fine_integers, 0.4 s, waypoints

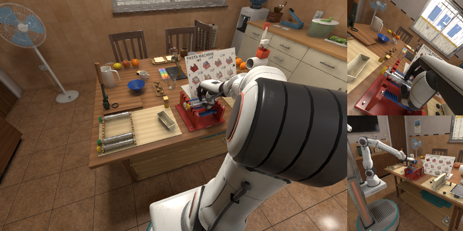R 553 -210 146, 22 3 -98, 97 5 22, 9, tips 25 45 154, 26 86 157, 9 64 89, -15 61 79, -31 60 72. Base. Head -18 46. Camera 18 131 675, 66 -21 -72, -30 -95 0
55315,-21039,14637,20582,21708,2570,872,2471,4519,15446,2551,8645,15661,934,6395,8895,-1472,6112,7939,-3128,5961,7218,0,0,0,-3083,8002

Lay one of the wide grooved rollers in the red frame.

55388,-22836,14581,20572,21624,2485,0,2552,5598,14979,2725,7580,15156,936,6405,8897,-1508,6163,7904,-3012,5879,7299,-8,-4,1,-3063,8005
